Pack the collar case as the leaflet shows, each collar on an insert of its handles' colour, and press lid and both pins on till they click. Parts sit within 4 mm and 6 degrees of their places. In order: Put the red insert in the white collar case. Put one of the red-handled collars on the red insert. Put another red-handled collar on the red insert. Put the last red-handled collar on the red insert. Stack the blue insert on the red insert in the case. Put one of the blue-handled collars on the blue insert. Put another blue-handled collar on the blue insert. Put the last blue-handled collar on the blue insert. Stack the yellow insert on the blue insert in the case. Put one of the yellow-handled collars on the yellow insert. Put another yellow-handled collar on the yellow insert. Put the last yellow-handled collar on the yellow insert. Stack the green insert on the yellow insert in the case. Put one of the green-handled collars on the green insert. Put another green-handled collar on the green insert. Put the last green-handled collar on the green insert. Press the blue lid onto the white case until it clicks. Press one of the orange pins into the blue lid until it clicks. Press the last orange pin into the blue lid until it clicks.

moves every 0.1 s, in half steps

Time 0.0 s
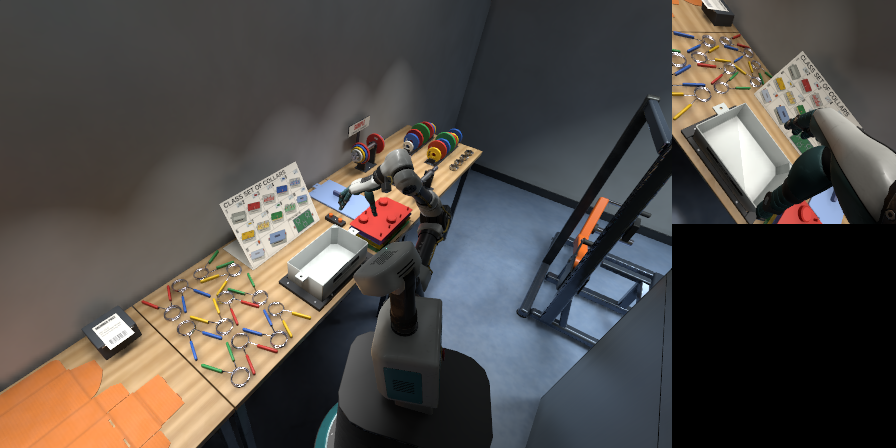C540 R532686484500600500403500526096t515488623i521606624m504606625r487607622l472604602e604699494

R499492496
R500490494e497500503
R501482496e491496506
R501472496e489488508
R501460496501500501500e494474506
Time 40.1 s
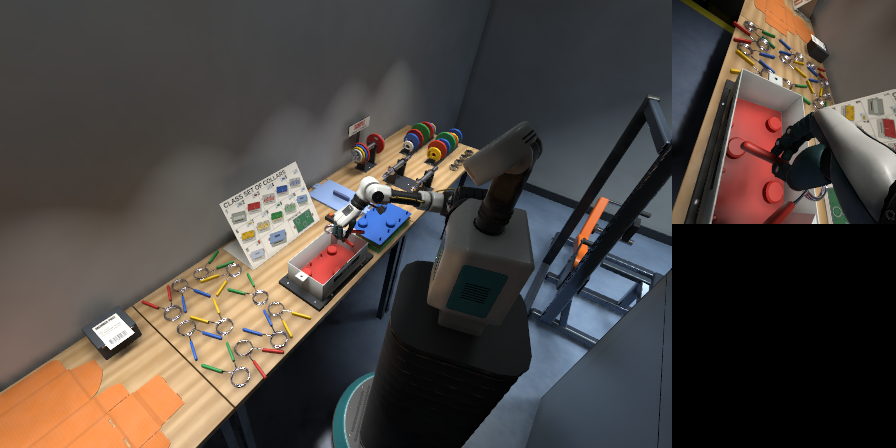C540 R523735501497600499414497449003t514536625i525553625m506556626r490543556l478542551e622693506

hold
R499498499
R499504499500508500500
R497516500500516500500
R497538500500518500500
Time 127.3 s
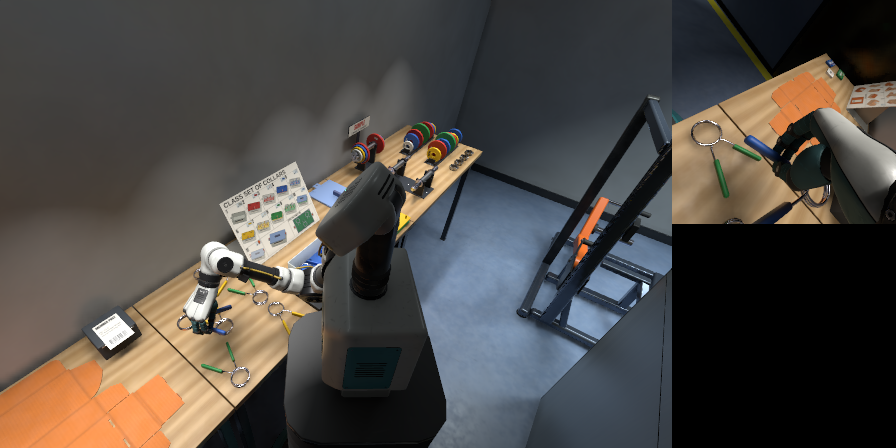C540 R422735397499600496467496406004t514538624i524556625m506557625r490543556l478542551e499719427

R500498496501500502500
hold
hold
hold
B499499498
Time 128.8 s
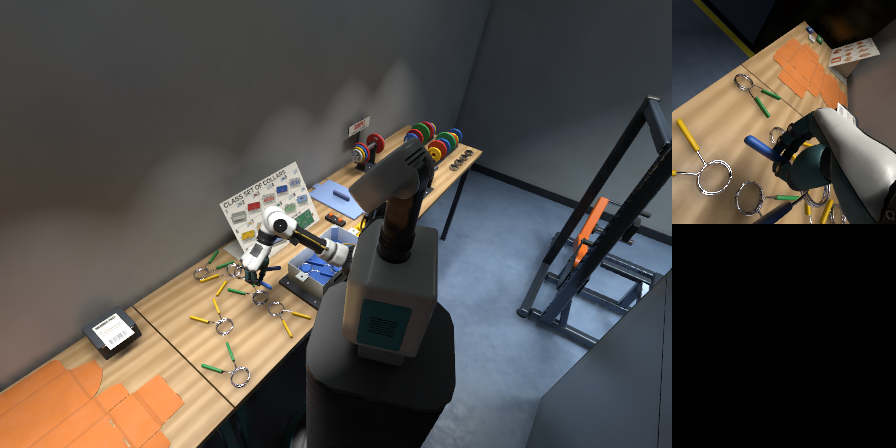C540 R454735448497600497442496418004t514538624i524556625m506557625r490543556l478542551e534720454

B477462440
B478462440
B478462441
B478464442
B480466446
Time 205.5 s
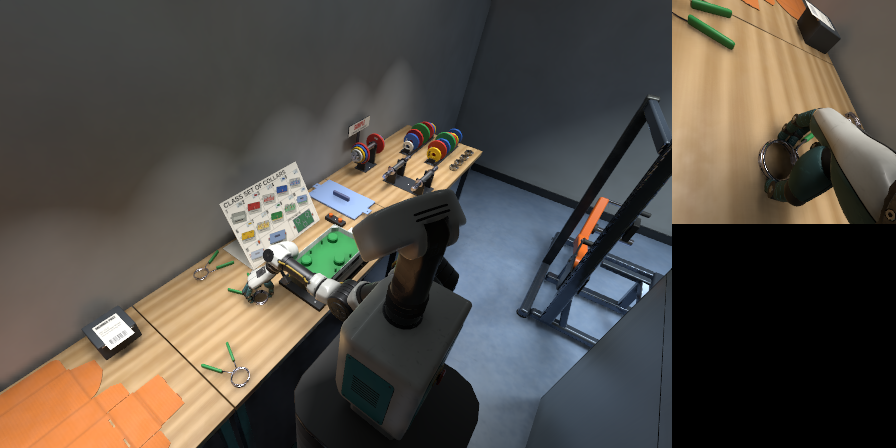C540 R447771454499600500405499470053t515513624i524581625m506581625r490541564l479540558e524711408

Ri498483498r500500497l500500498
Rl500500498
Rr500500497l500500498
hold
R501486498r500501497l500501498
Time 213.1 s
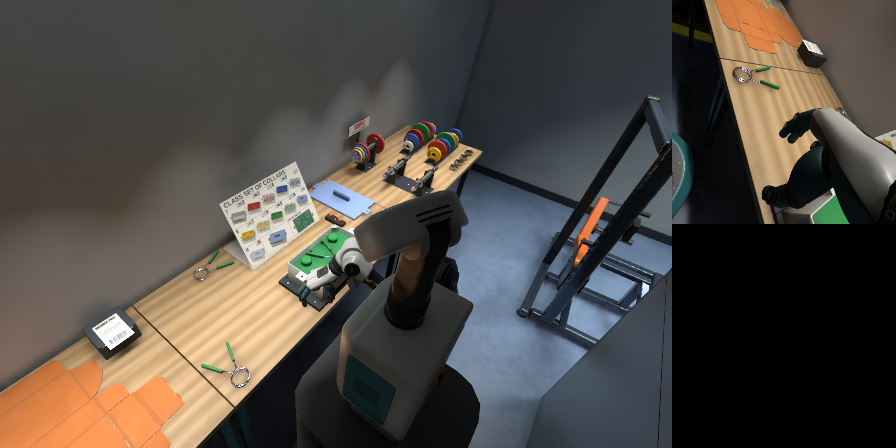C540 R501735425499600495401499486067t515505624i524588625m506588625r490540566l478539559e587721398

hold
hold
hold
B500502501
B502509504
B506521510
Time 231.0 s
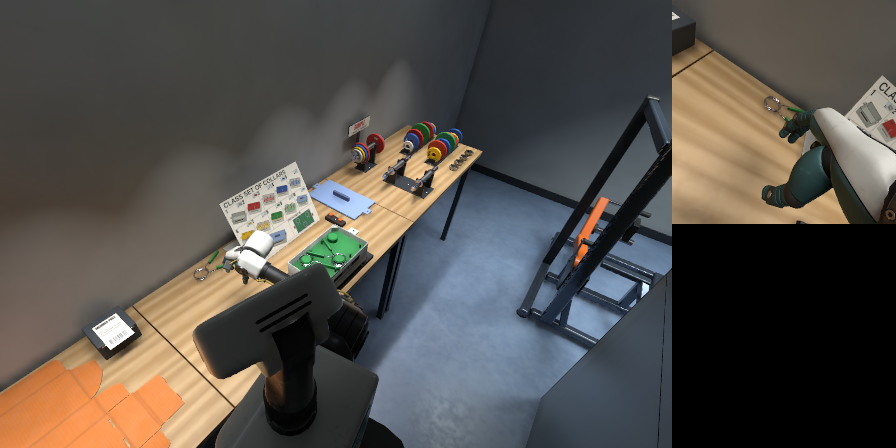C540 R431735449495600497423498564067t515506624i524587625m506588625r490540566l479539559e519708394

B495482523
B494476530
B493471536
B492467541
B491463547
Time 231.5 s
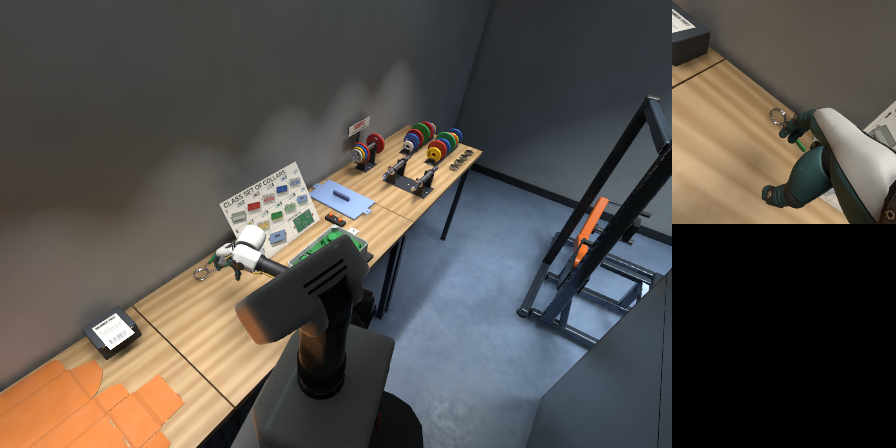C540 R423735452495600496416498554067t515506624i524587625m506588625r490540566l479539559e516708407

B490461550
B490459552
B490458553
B491459552
B491460551
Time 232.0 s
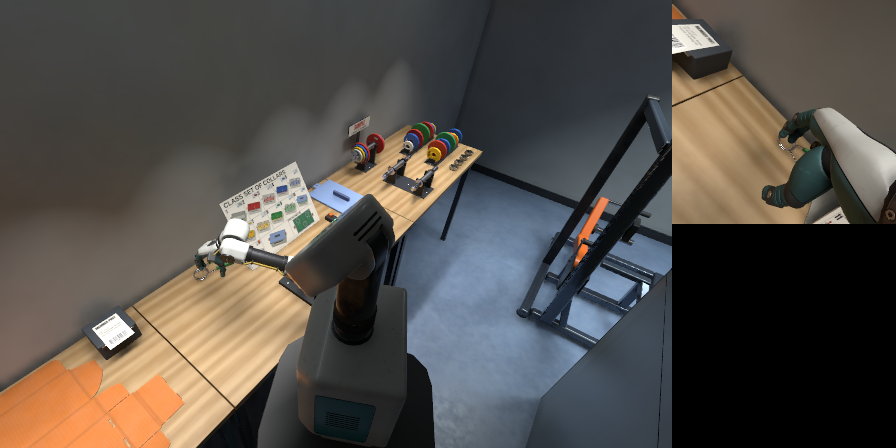C540 R408735453496600495406498535067t515506624i524587625m506588625r490540566l479539559e508708427

B491463547
B491466543
B492469539
B494474533
B495480525
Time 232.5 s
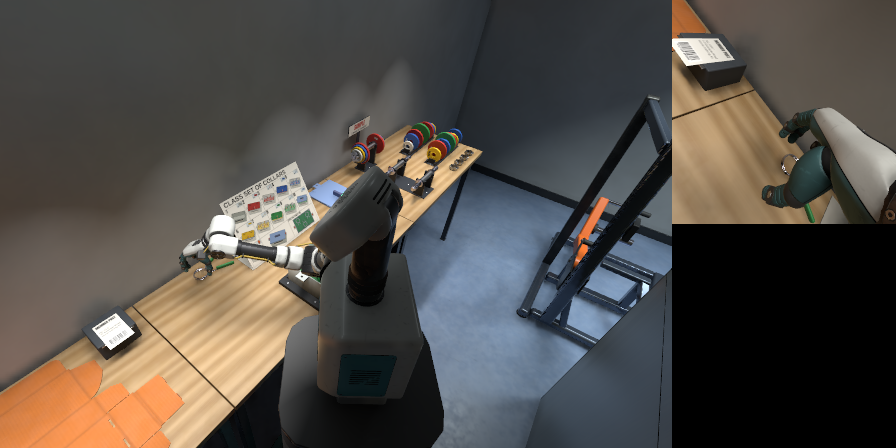C540 R397735452497600494402498521067t515506624i524587625m506588625r490540566l479539559e499709442

B496485519
B498492511
hold
hold
hold
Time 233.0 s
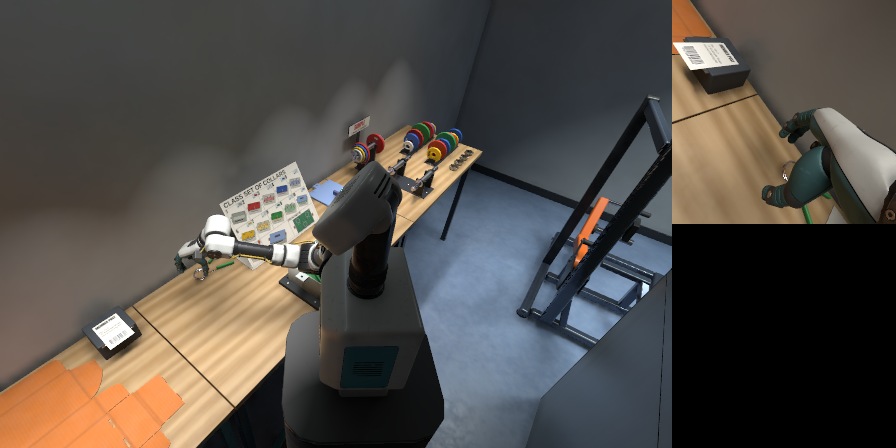C540 R394735451497600494402498518067t515506624i524587625m506588625r490540566l479539559e497709445

hold
hold
R493498525
R483498548
R472498583
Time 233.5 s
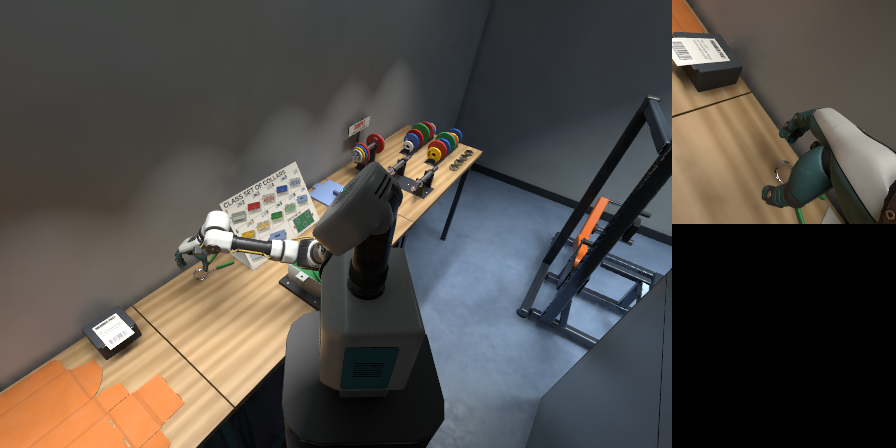C540 R393735456497600494402498518067t515506624i524587625m506588625r490540566l479539559e496706448

R466500605
R465508608
R469524593502500499500
R482554557
R492582523
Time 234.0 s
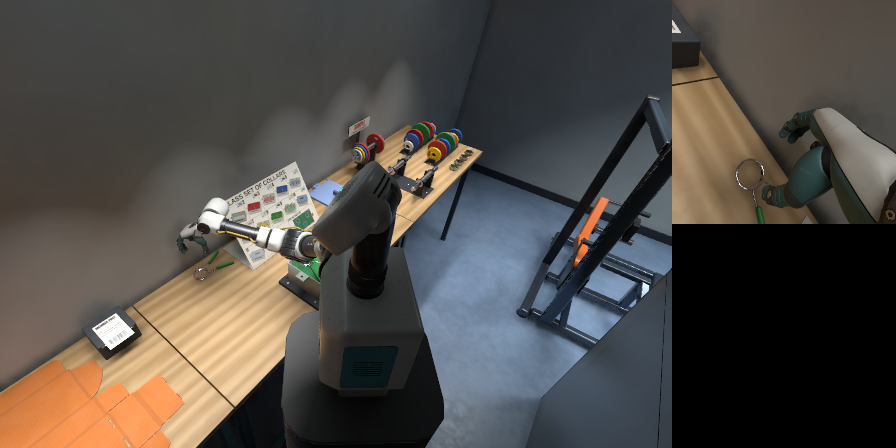C540 R385744481498600494402499518067t515506624i524587625m506588625r490540566l479539559e484699450

R499598503
R501600497
R502582495
R502558495
R503530497
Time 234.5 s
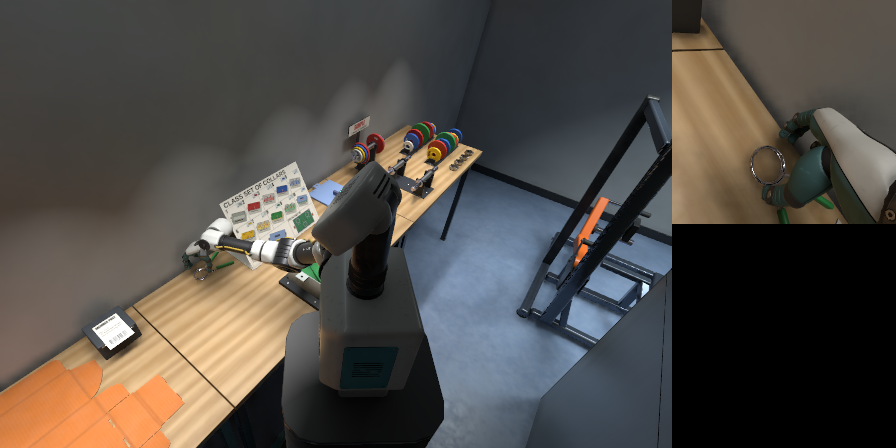C540 R384765481498600495402499518067t515506624i524587625m506588625r490540566l479539559e479702442

hold
hold
hold
hold
R502500495
R502508495
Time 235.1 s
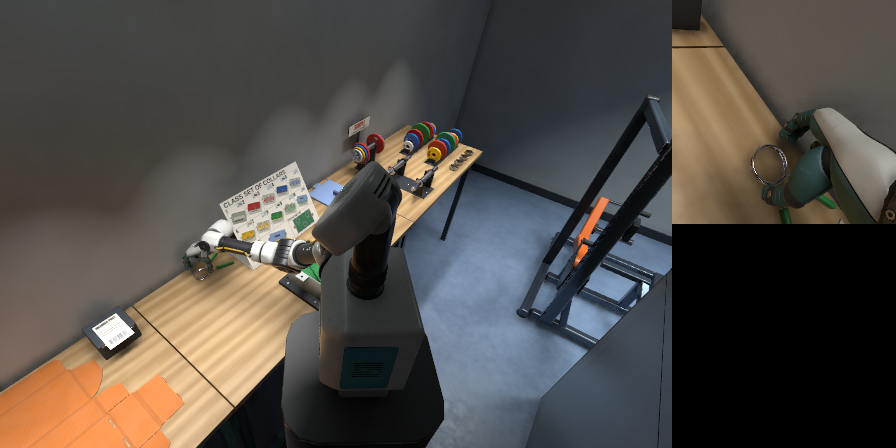C540 R384766481498600495402499518067t515506624i524587625m506588625r490540566l479539559e478703441

R504518494501500502500
R502522495
R503520497
R504512498
R504504498
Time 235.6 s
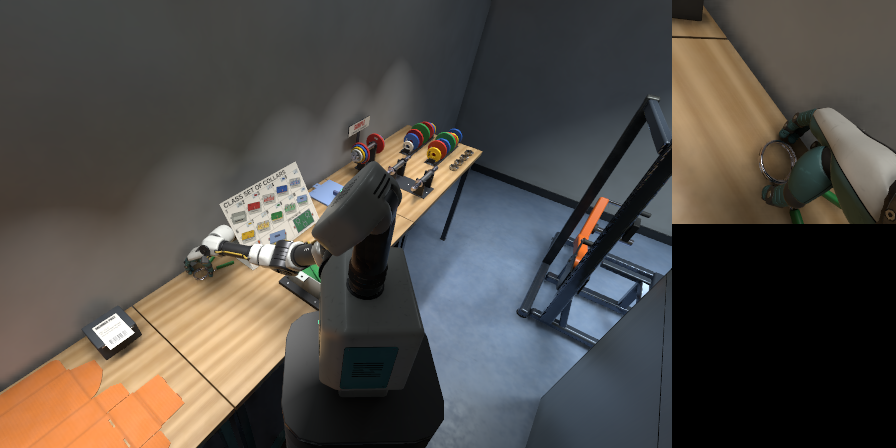C540 R384771480497600495402498518067t515506624i524587625m506588625r490540566l479539559e476703439

hold
hold
hold
Rt500512500i500488500m500488500
hold
Rt500511500i500488500m500488500
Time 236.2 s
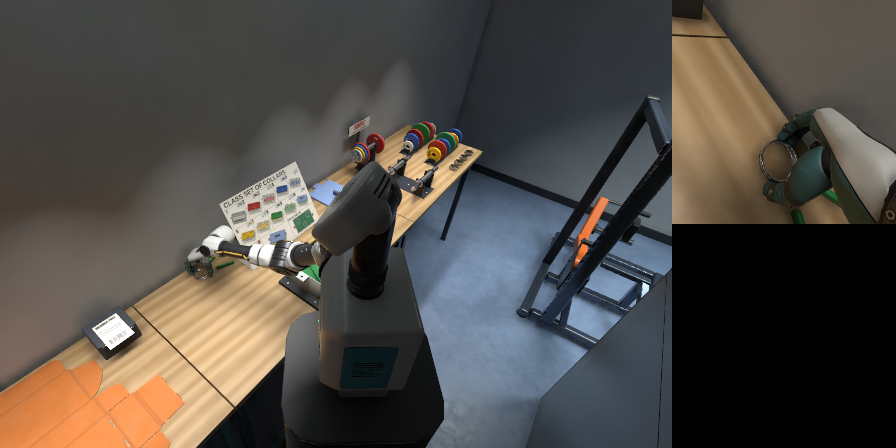C540 R384772480497600495402498518056t515510625i524581626m506581626r490540566l479539559e476703439

Rt500505500i499499500m500499500
Rt501518498i499494499m500495498r500500498l500501498
R503496497t502530495i498489498m500490497r500500497l501500497
Rt503531494i499486498m500487496l501501497
Rt503531493i498482497m500483496r500500497l501501498
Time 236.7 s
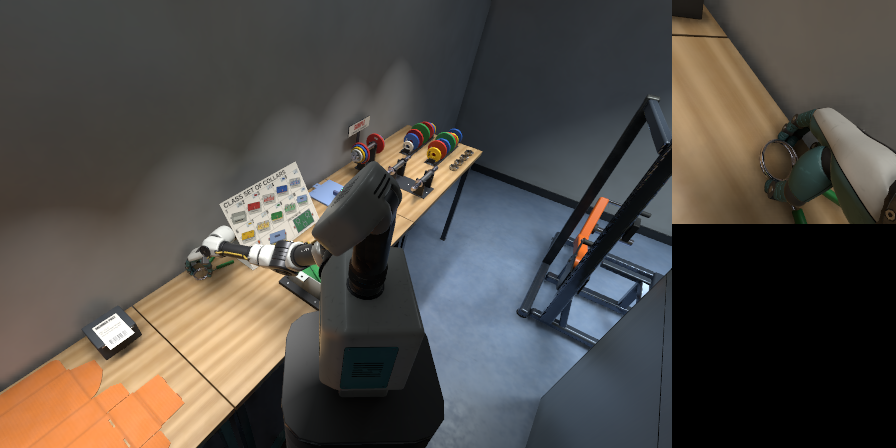C540 R384772480497600495402498518053t515513624i524581625m506581625r490540564l479539557e476703439

Rr500500497l501501498
Rl500500498
Rr500500497l500500498
hold
Rr500501497l500501498
R503494497
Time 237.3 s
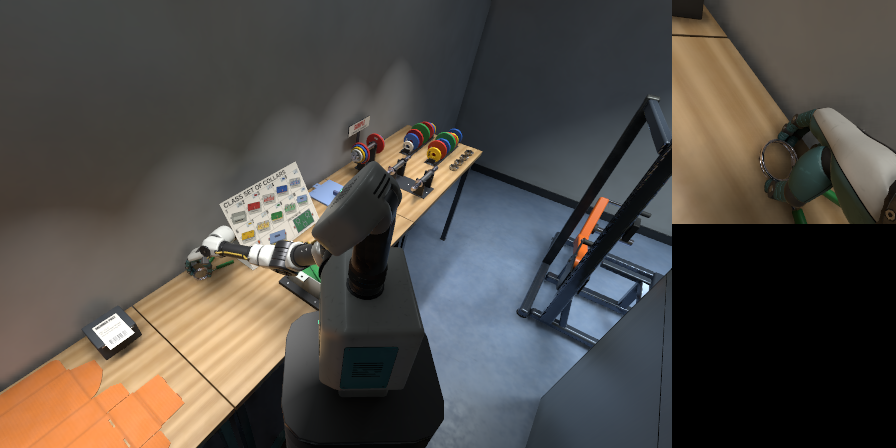C540 R384772480497600495402498518052t515513624i524581625m506581625r490540559l479541553e476703439

hold
Rr500501498l500501499
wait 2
R504482498r499501499
R504466498
R502440499
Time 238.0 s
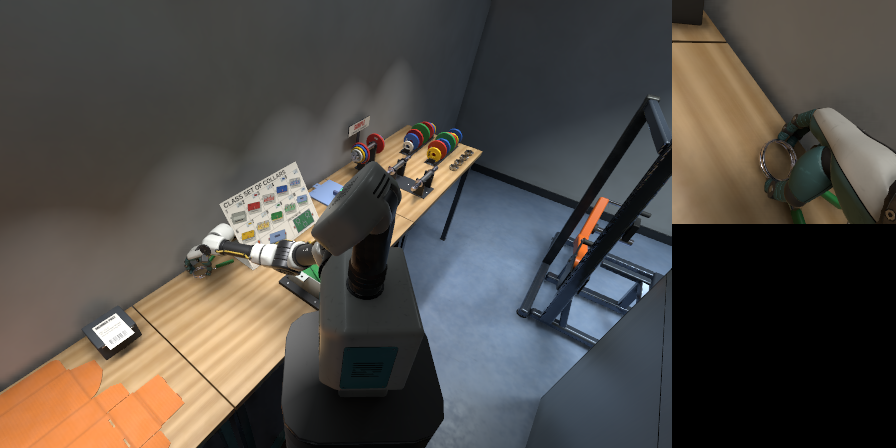C540 R385768480497600495402498518052t515513624i524581625m506581625r490542556l478542551e478703440

R504414498
R502388499
R505376496
R508378482499506498500
R513398464499514498500
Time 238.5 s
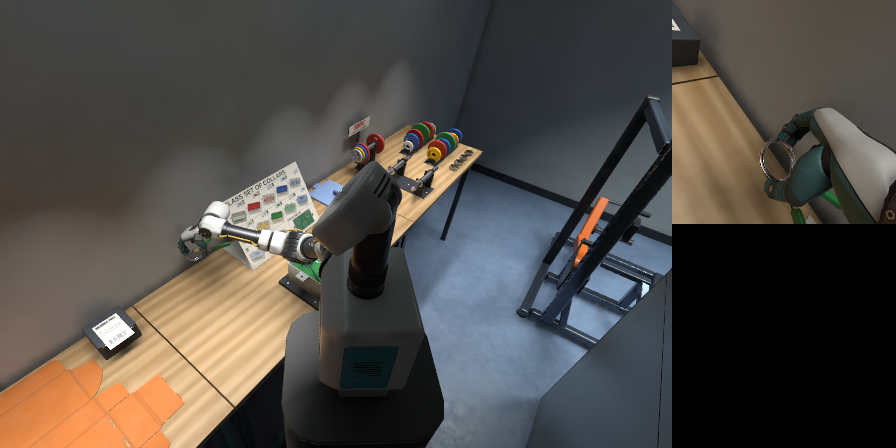C540 R385741478497600495402498521052t515513624i524581625m506581626r490543556l478542551e485701449

R526436431500528500500
R539470401500542500500
R552492385499554498500
R560494395499562498500
R570496423500566500500
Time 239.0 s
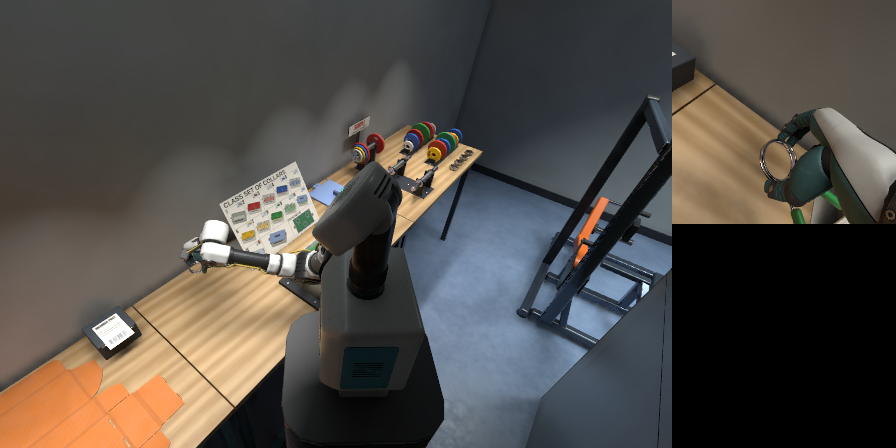C540 R395735457496600497417498555052t515513624i524581625m506581626r490543556l478542551e494712439

R578498459500568500500
R588500503499568498500
R590500540498568496500
R589500569499564498500
R584498582499558498500
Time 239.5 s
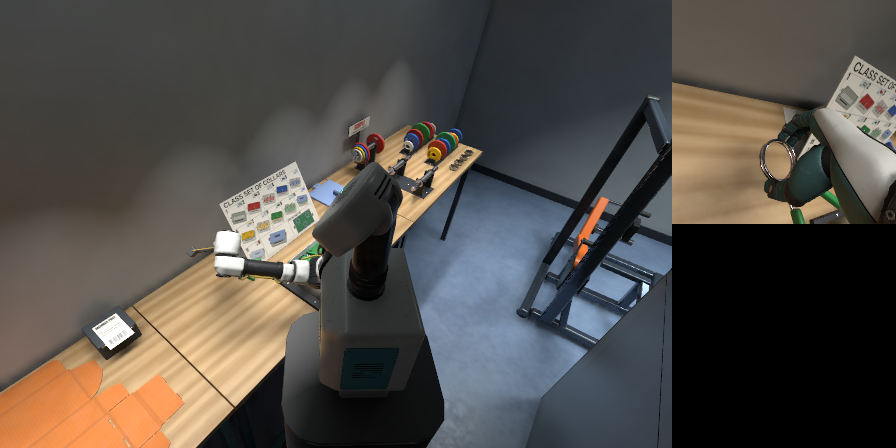C540 R417735460494600499462498592052t515513624i524581625m506581626r490543556l478542551e505716437

R567496574501544497500
R546494554501530497500
R524496527501516497500
hold
hold
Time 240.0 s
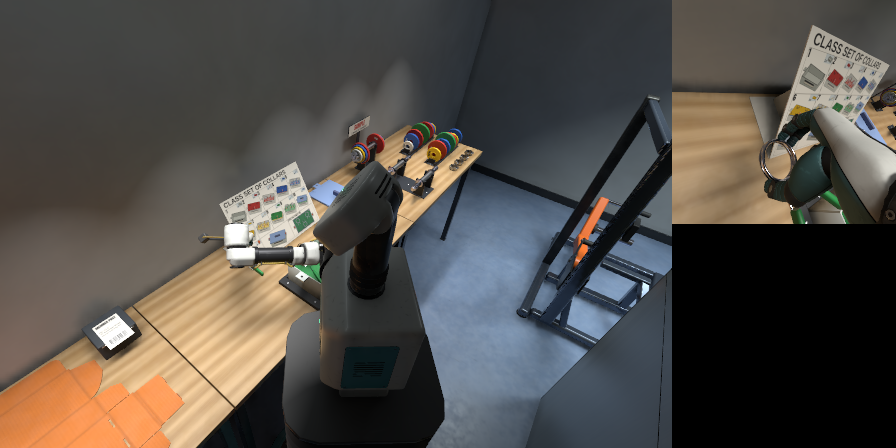C540 R427735472495600501485498599052t515513624i524581625m506581626r490543556l478542551e512707451

hold
hold
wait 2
R499500498
R497500499
hold
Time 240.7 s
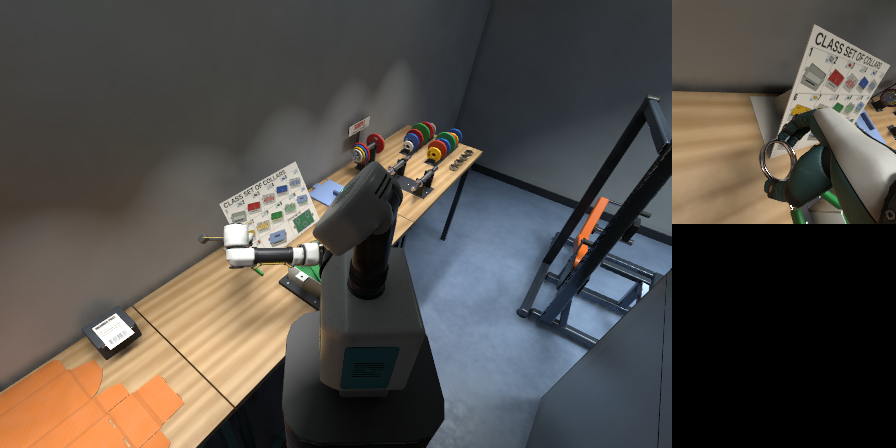C540 R427735472495600501485498599052t515513624i524581625m506581626r490543556l478542551e512707451

hold
hold
B499499498
B494496493
B488492484
B481487474
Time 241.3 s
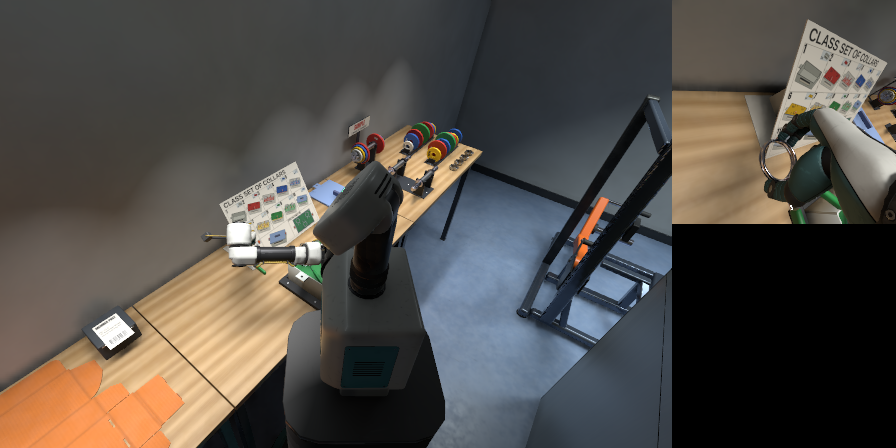C540 R431735475495600501487498599052t515513624i524581625m506581626r490543556l478542551e517707453

B475483466
B470480461
B467478457
B465477454
Rt501530493r500501500 B464477452
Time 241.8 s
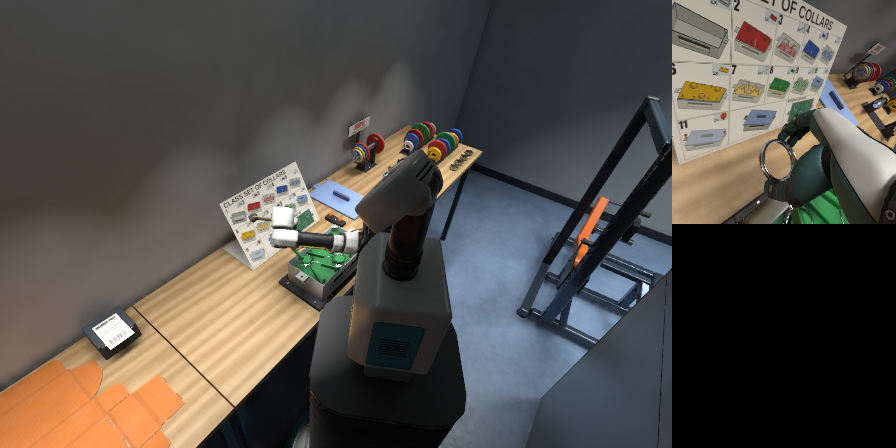C540 R468735499495600502502498600052t515513624i524581625m506581626r490543556l478542551e548707464

B465478454
B468480458
B473482464
B478485470
B484489478
